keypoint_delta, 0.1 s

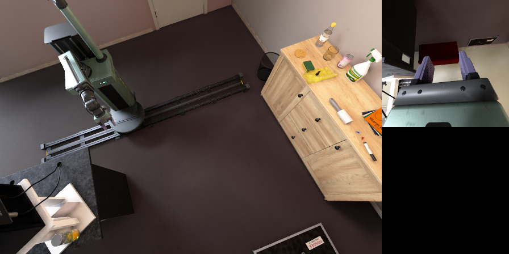R -655 1118 472, 22 88 -42, 89 0 47, 56. Base. Camera 2144, -8 93 37, 100 8 0

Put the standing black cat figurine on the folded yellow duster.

R500501499 B503435500
